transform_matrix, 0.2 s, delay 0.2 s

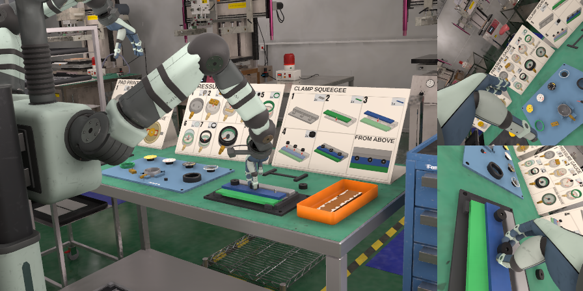R 483 -311 846, -1 0 -100, 70 72 0, 18, tips 12 23 104, 20 53 105, 5 56 105, -9 36 47. L 442 122 1218, 0 0 -100, -100 0 0, 81, tips 13 10 103, 18 -89 104, 3 -89 105, -11 -90 102. Base. Camera -610 -1126 1298, 74 63 -24, 64 -77 -6
right matrix: -0.719 0.695 -0.007 0.483 0.695 0.719 0.003 -0.311 0.008 -0.003 -1.000 0.846; gripper: 0.018; thumb: 0.012 0.023 0.104; index: 0.020 0.053 0.105; middle: 0.005 0.056 0.105; ring: -0.009 0.036 0.047
left matrix: 0.000 -1.000 -0.002 0.442 -1.000 0.000 0.002 0.122 -0.002 0.002 -1.000 1.218; gripper: 0.081; thumb: 0.013 0.010 0.103; index: 0.018 -0.089 0.104; middle: 0.003 -0.089 0.105; ring: -0.011 -0.090 0.102
base: 0.000 0.000 0.000

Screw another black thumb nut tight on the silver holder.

right matrix: 0.074 0.997 -0.006 0.485 0.997 -0.074 0.004 -0.311 0.003 -0.006 -1.000 0.846; gripper: 0.004; thumb: 0.015 0.036 0.101; index: 0.019 0.047 0.104; middle: 0.005 0.048 0.102
left matrix: 0.000 -1.000 -0.001 0.442 -1.000 0.000 0.000 0.123 0.000 0.001 -1.000 1.218
